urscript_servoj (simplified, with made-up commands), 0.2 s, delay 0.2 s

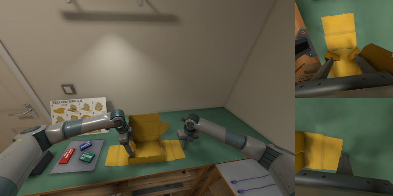R joints 53 46 -66 105 -115 93 -131, 561 -276 12, 0 0 -100, 7 -100 0, 0. L joints 68 35 -80 113 -106 84 -9, 536 96 79, 2 -18 -98, 100 9 1, 88. Torso joints 796. Base. Camera 143 -3 685, 86 -2 -52, -2 -100 0
right: servoj([0.9258, 0.8014, -1.1455, 1.8322, -2.0045, 1.6179, -2.2906])
right: rq_move(255)
left: servoj([1.1899, 0.6158, -1.3959, 1.9745, -1.8562, 1.4648, -0.1592])
left: rq_move(80)
set_torso([0.796])
set_base([0.000, 0.000, 0.0000])

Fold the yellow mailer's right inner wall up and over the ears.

right: servoj([0.9257, 0.7810, -1.1520, 1.8336, -2.0163, 1.6189, -2.2679])
left: servoj([1.1710, 0.6161, -1.4075, 1.9638, -1.8664, 1.4502, -0.1766])
left: rq_move(78)
set_torso([0.795])
set_base([0.000, 0.000, 0.0002])
